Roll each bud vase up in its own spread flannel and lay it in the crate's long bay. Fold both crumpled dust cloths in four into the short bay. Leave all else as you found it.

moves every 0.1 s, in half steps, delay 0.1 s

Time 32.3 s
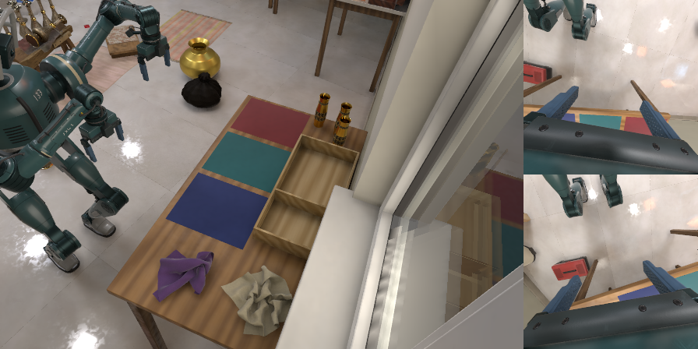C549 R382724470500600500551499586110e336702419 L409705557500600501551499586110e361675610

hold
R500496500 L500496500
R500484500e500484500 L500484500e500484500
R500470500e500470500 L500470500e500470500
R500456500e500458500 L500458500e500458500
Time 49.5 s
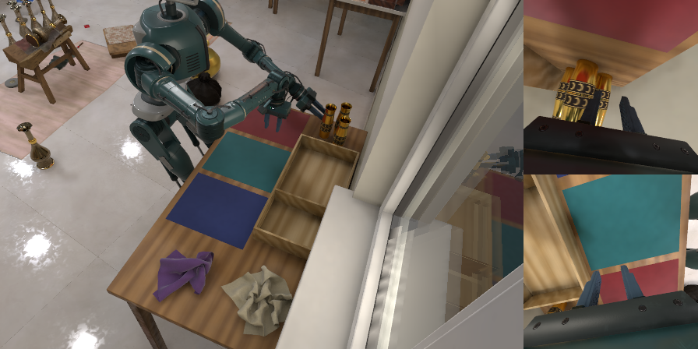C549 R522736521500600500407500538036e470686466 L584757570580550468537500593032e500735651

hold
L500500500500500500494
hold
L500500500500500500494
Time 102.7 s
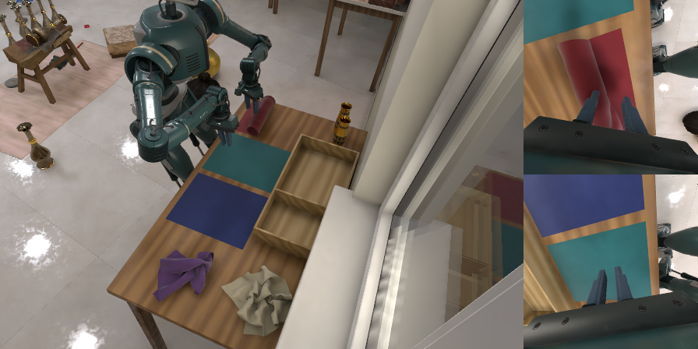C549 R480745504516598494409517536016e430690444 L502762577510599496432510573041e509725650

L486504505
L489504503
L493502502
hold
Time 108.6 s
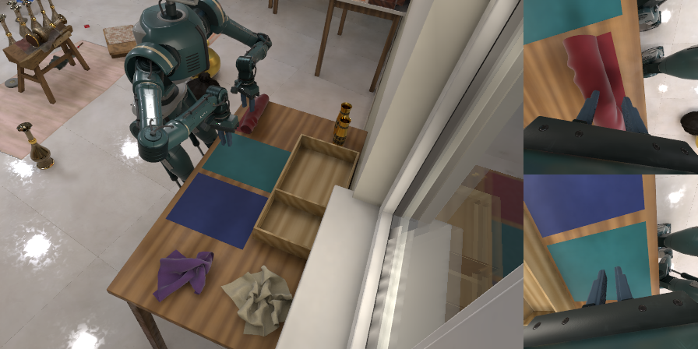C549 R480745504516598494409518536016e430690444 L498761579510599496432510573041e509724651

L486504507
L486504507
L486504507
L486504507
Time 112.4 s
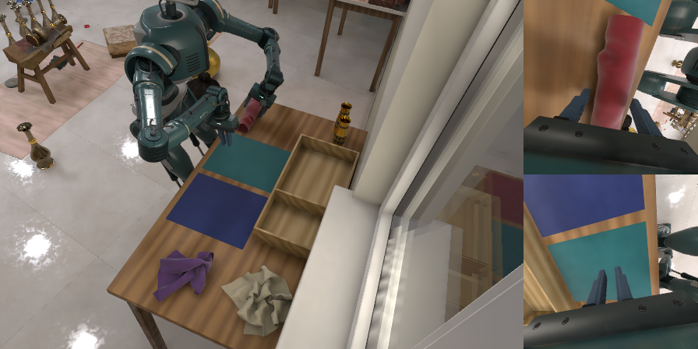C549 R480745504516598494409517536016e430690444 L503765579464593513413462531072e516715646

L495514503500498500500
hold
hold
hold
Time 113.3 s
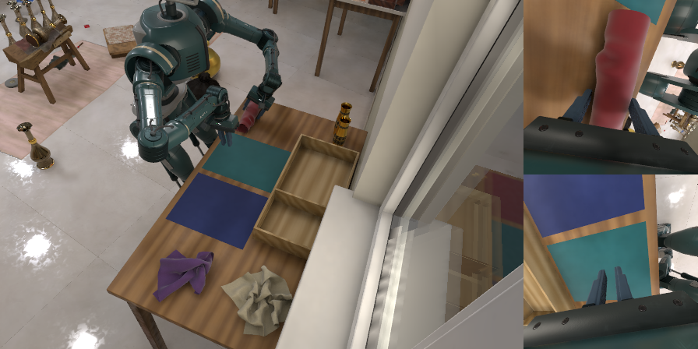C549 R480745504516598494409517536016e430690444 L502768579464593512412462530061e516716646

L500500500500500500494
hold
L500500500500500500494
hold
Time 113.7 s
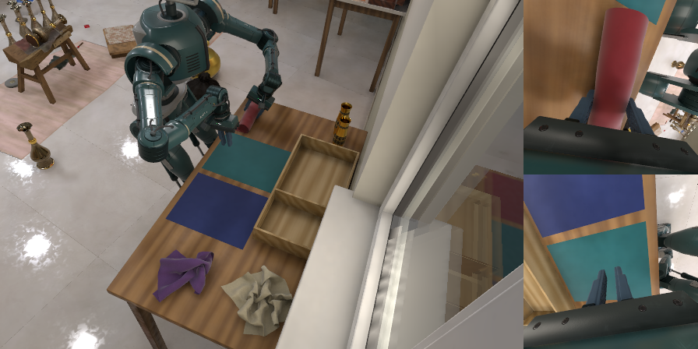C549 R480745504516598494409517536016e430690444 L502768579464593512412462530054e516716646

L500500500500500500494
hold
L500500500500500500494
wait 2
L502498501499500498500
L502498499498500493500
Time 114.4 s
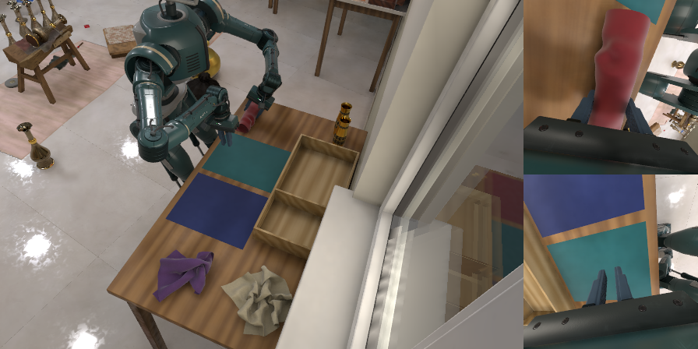C549 R480745504516598494409517536016e430690444 L502768579465593512412463530051e516716646

L504494499495500486500
L505492497493500481500
L509486496490502477500
L511482497490502475500
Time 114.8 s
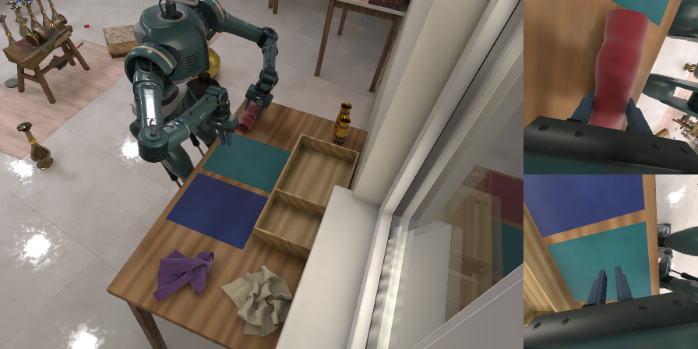C549 R480745504516598494409517536016e430690444 L503767579475596508409474531051e516715648

L518476496489500472500
L520470495489500472500
L524466494491502473500
L527464493490502475500
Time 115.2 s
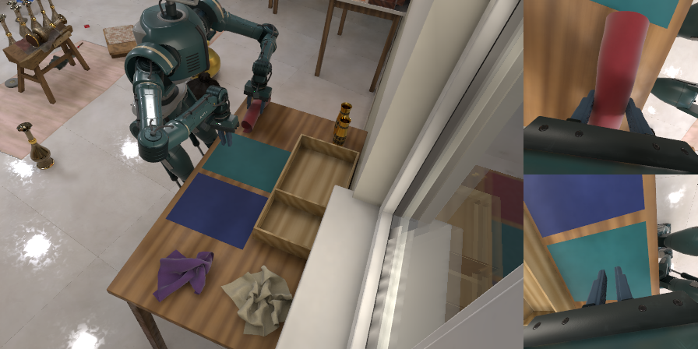C549 R480745504516598494409517536016e430690444 L508760578498600500406498534051e516711651

L533464494490502475500
L541464495490500475500
L551464495492500475500e506474510
L560464493492502477500e505472512
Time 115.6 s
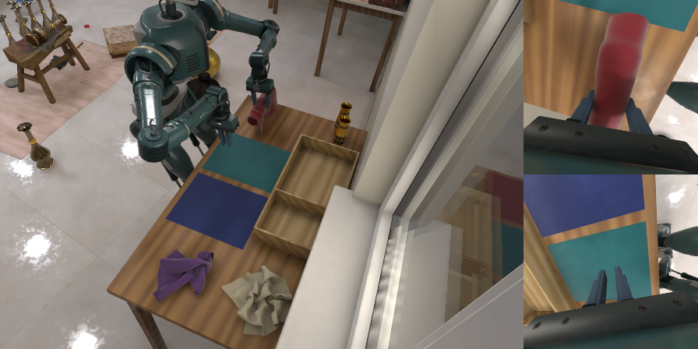C549 R480745504516598494409517536016e430690444 L516753576517598493408518534051e517707653

L566464495492502477500e503478513
L568464496492502477500e502480517
L572462495492502477500e502478517
L570462494492502477500e500480515
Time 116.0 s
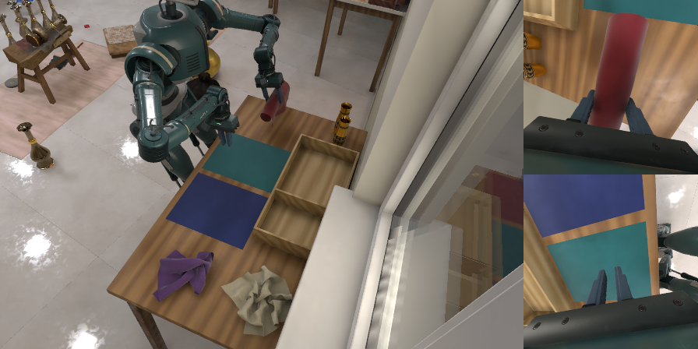C549 R480745504516598494409517536016e430690444 L531745575533593487413536534052e518702656

L563466496491502479500e498486514
L553470496493502481504e499490512
L538478498495502486500e498494506
L523486498498500493500e499496502
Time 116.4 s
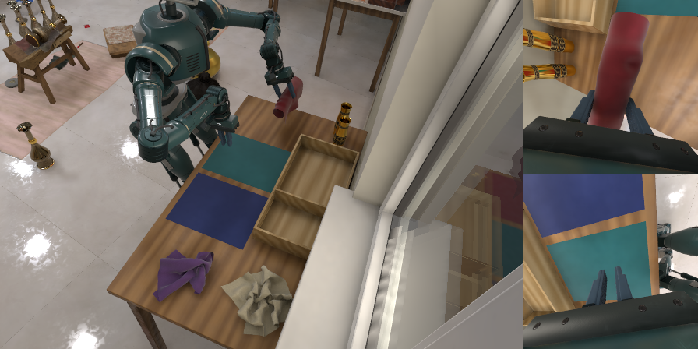C549 R480745504516598494409517536016e430690444 L542739575545587482419549533052e518700658

L510494501499500498500e499496502
L502498499499500498500
hold
hold
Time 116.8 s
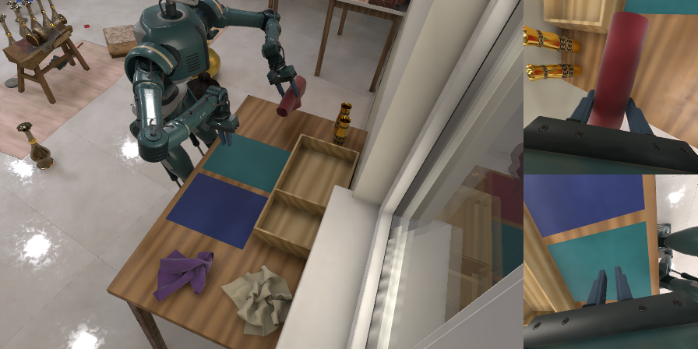C549 R480745504516598494409517536016e430690444 L544739574547586481420550532052e517699659

hold
hold
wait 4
B500498500
B501496499
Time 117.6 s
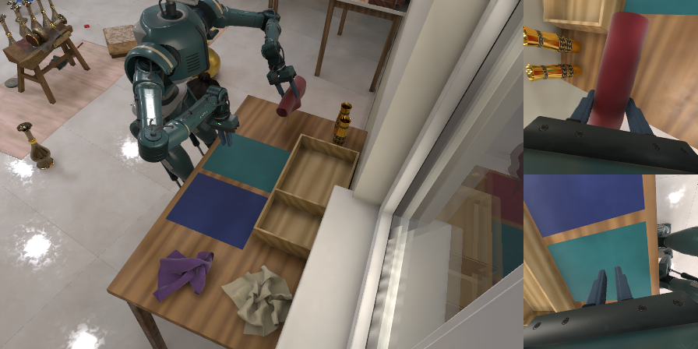C549 R480745504516598494409517536016e430690444 L544739574546586481420550532052e517699658

L500498500 B501495499
B501494499
B501493499
B502492499
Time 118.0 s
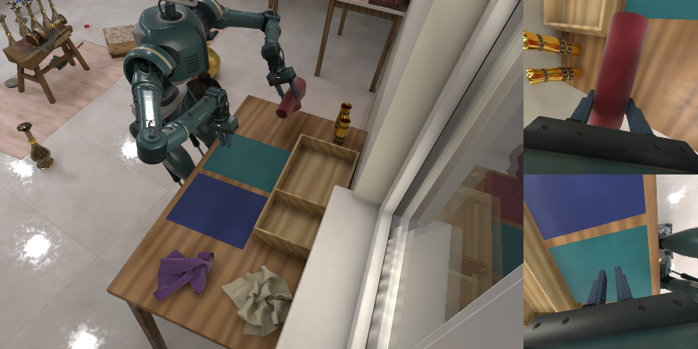C549 R479745501516598494409517537016e430690441 L543739571546586481420550533052e517699655

B502491499
L500498500 B502490499
B502490498
B502490498
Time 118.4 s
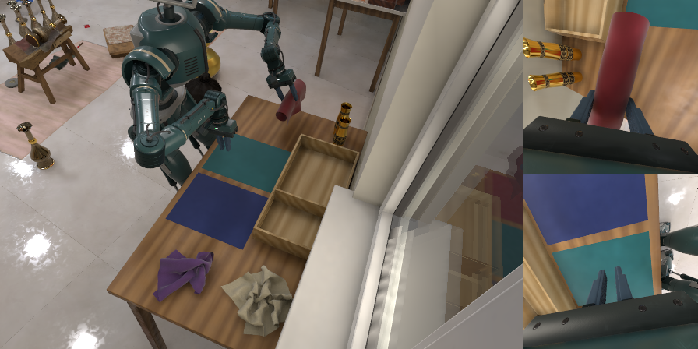C549 R479745498516598494409517537016e429690438 L543739567546586481420550533052e517699652

B502490498
B502490499
B502490499
B502491499
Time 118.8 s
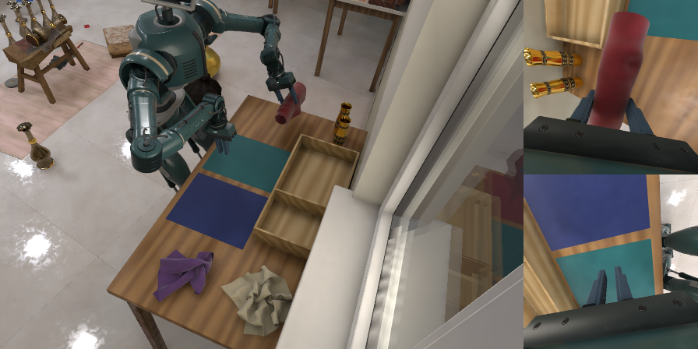C549 R478745493516598494409517537016e428690434 L543738562546586481420550533052e517699647

B501492499
B501493499
B501494499
B501495499
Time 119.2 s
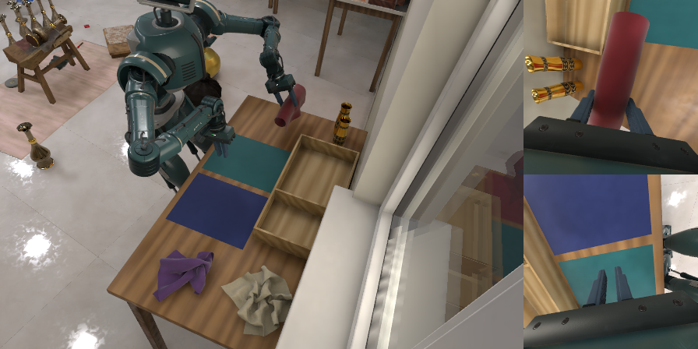C549 R477745489516598493409517538016e427690430 L542738558546586480420550534052e517699643

B501496499
hold
B500499500
B500499500
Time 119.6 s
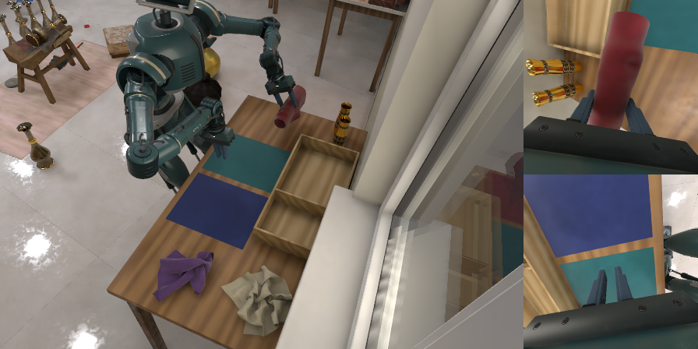C549 R477745488516598493409517538016e426690428 L542738557546586480420550534052e517699641

B501498500
B501496499
B501495499
B501494499
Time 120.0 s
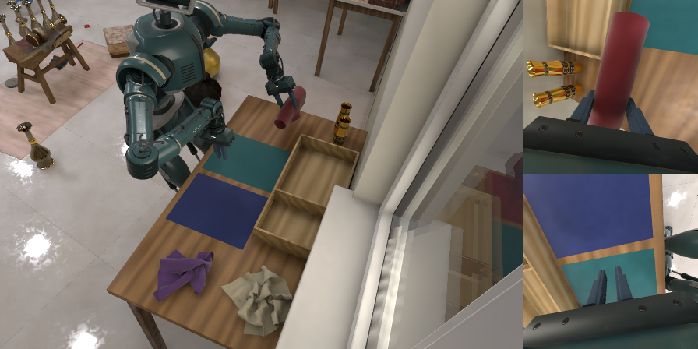C549 R477745486516598493409517538016e426690427 L542739555546586480420550534052e517699640

B501493499
B502491499
B502491499
B502490498
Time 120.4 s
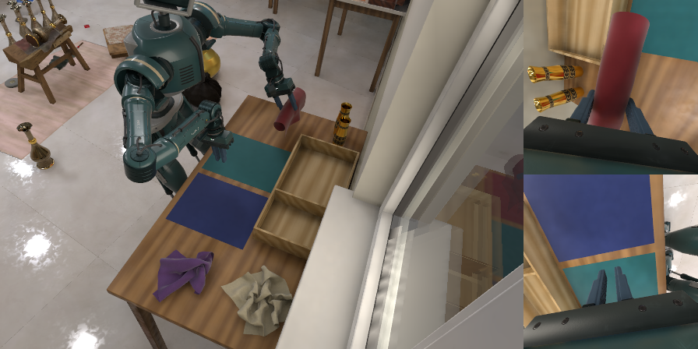C549 R476745482516598493409517538016e425690423 L541738551546586480421550534052e517699636

B502490498
B502490499
B502490499
B502490498
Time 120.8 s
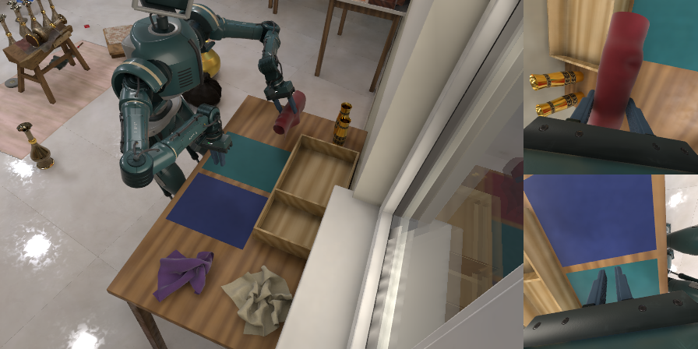C549 R475745478516598493409517539016e424690419 L541739546546586480421550534052e516699631

B502490498
B502491499
B501492499
B501493499
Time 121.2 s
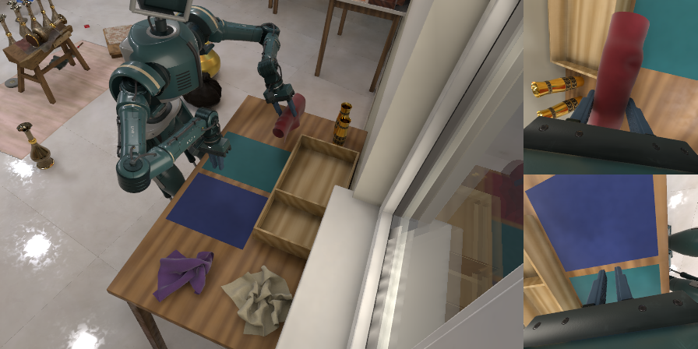C549 R474745474516598493410517539016e423690415 L540739542546587480421550535052e516699627

B501494499
B501495499
hold
B500498500
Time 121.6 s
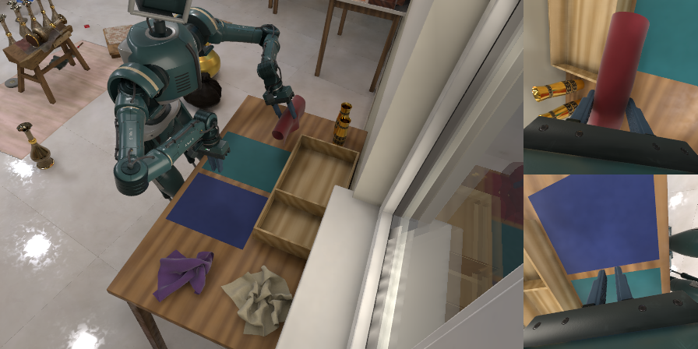C549 R474745471516598493410517539016e422690413 L540738539546587480421550535052e516699624

hold
B501499500
B501498499
B501496499
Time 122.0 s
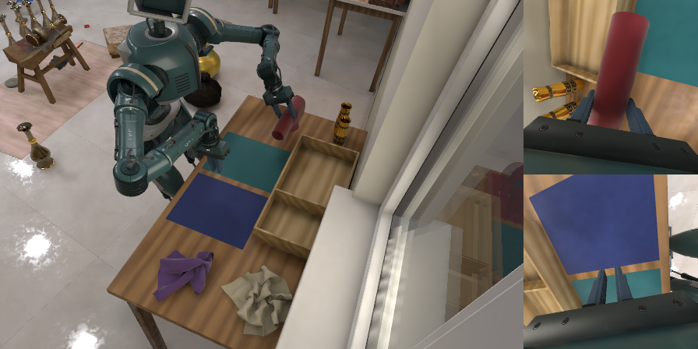C549 R474745471516598493410517540016e422690412 L540739539546586479421550535052e516699624

B501494499
B501493499
B501492499
B502491499
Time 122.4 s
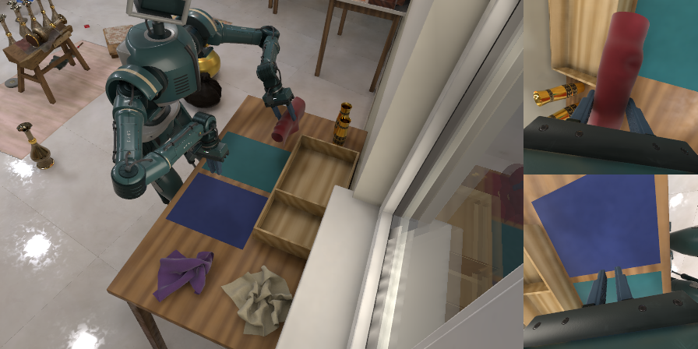C549 R473745468516598493410517540016e421690409 L539739535546586479421550535052e516699621

B502491499
B502491499
B502490498
B502489498
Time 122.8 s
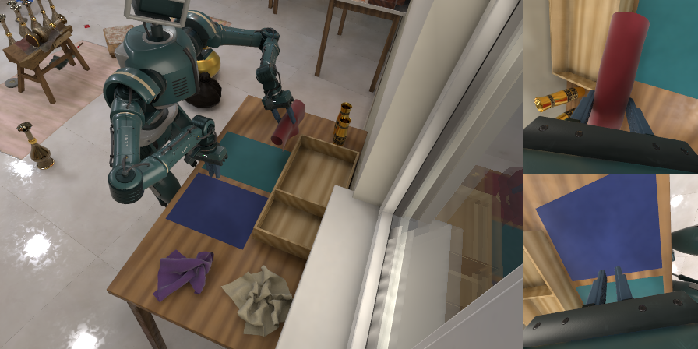C549 R472745464516598493410517540016e420690406 L539739532546586479421550535052e516699617

B502490498
B502490499
B502491499
B502491499
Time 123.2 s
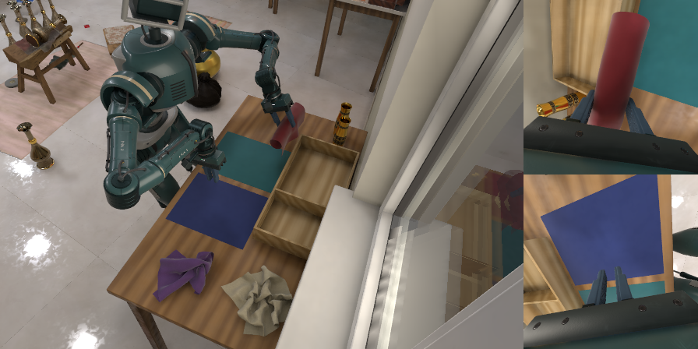C549 R471745459516598493410517540016e419690401 L538739526546586479421550536052e515699611

B501492499
B501493499
B501495499
B501496499
